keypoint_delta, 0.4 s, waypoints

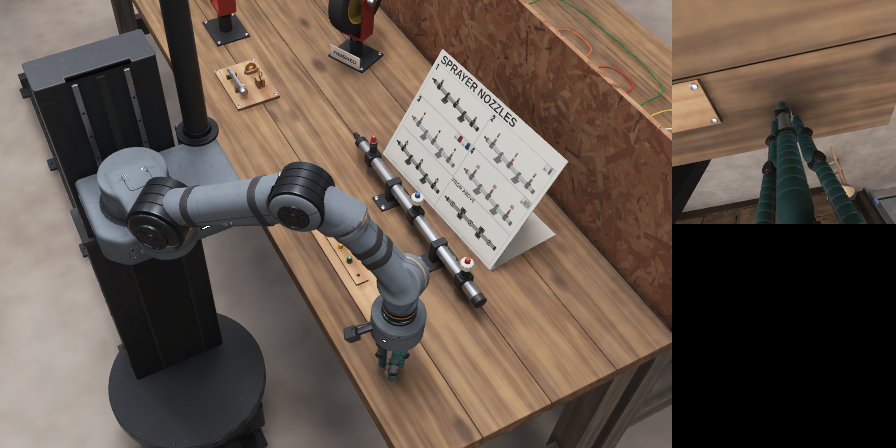R 113 1405 791, -1 100 0, 85 1 -52, 25. Base. Camera 1426, 0 77 64, 100 0 0

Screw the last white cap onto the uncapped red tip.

R500440512505499496494499503
